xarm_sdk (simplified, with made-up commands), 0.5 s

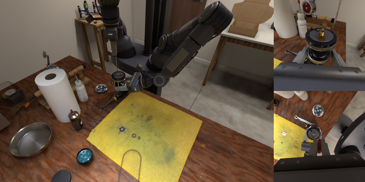R 396 69 242, 0 0 -100, -81 -58 0, 11. L 413 99 71, 31 -89 -34, -95 -32 -1, 69. Base. Camera 863 514 594, -60 -41 -69, -56 83 0
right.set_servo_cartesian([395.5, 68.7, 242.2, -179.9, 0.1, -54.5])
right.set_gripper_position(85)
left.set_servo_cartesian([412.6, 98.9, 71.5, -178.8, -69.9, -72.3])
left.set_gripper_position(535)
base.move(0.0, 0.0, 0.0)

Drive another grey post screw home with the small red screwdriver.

right.set_servo_cartesian([391.7, 68.5, 240.7, -180.2, 0.0, -123.7])
right.set_gripper_position(0)
left.set_servo_cartesian([412.3, 99.1, 73.2, -179.3, -70.4, -71.9])
left.set_gripper_position(459)
